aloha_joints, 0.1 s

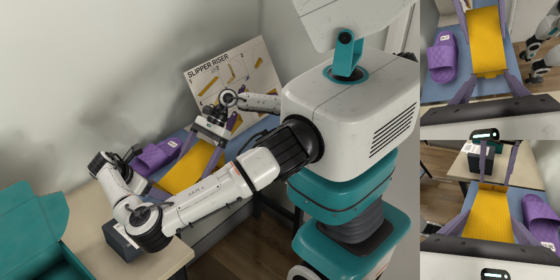R joints 47 0 -51 68 -112 70 -50, 484 164 51, -5 69 -72, 100 7 0, 111. L joints 41 61 -46 80 -74 76 -81, 475 309 50, 5 -61 -79, -100 -7 -1, 81. Torso joints 400. Base. Camera -398 766 964, 63 -49 -60, -65 -76 -6
[0.708, 1.070, -0.809, 1.405, -1.289, 1.323, -1.417, 0.63, 0.820, -0.002, -0.892, 1.183, -1.953, 1.218, -0.875, 0.87, 0.400, 0.000, 0.000, 0.000]

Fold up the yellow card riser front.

[0.702, 1.070, -0.804, 1.383, -1.272, 1.330, -1.443, 0.63, 0.819, -0.010, -0.898, 1.182, -1.960, 1.211, -0.869, 0.79, 0.400, 0.000, 0.000, 0.000]
